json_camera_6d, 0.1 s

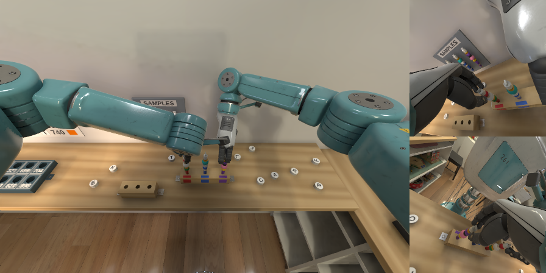R 67 60 512, 0 71 71, -26 68 -68, 18, tips 15 30 124, 24 63 125, 7 64 125. L -64 63 510, -1 70 71, 42 65 -64, 18, tips 15 -30 125, 23 -64 126, 6 -64 125. Base. Head 0 45. Camera 547, 0 -71 -71
{"right": {"position": [0.067, 0.060, 0.512], "rotation": [0.965, 0.187, -0.184, -0.262, 0.681, -0.684], "gripper": 0.018, "thumb": [0.015, 0.030, 0.124], "index": [0.024, 0.063, 0.125], "middle": [0.007, 0.064, 0.125]}, "left": {"position": [-0.064, 0.063, 0.510], "rotation": [0.909, -0.293, 0.296, 0.416, 0.648, -0.638], "gripper": 0.018, "thumb": [0.015, -0.030, 0.125], "index": [0.023, -0.064, 0.126], "middle": [0.006, -0.064, 0.125]}, "base": [0.000, 0.000, 0.000], "head": [0.000, 0.785]}

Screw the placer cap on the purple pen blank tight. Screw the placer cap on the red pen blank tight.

{"right": {"position": [0.066, 0.060, 0.514], "rotation": [0.965, 0.181, -0.189, -0.262, 0.681, -0.683], "gripper": 0.018, "thumb": [0.015, 0.030, 0.124], "index": [0.024, 0.062, 0.125], "middle": [0.007, 0.064, 0.125]}, "left": {"position": [-0.064, 0.063, 0.510], "rotation": [0.911, -0.289, 0.296, 0.413, 0.648, -0.640], "gripper": 0.018, "thumb": [0.015, -0.030, 0.125], "index": [0.024, -0.063, 0.125], "middle": [0.006, -0.064, 0.125]}, "base": [0.000, 0.000, 0.000], "head": [0.000, 0.785]}
